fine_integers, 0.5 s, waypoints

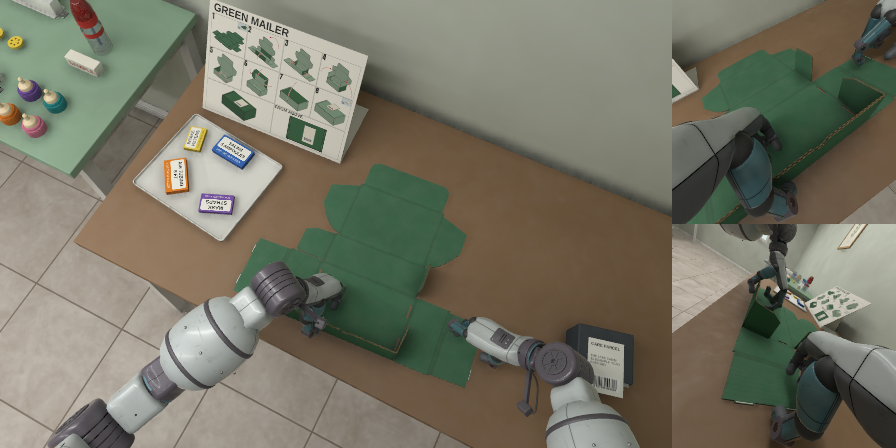R 674 -293 20, 6 14 -99, 35 92 15, 37, tips 22 19 141, 23 97 144, 8 54 93. L 605 38 22, -33 -14 -93, -93 22 30, 37, tips 23 -19 142, 23 -98 143, 9 -54 93. Base. Camera 340 -93 1260, 37 14 -92, 37 -93 0
67357,-29301,1997,5609,30524,2268,3675,2224,1864,14138,2277,9732,14376,839,5426,9290,60529,3798,2168,17600,-21555,-1426,3673,2293,-1885,14173,2267,-9782,14303,858,-5415,9267,0,0,0

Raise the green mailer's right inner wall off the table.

67523,-29273,752,5618,30543,2260,3700,2231,1857,14139,2279,9731,14372,839,5436,9333,60046,3688,747,17366,-21348,-1802,4230,2193,-1885,14173,2167,-10882,14703,859,-5425,9315,9,4,-2
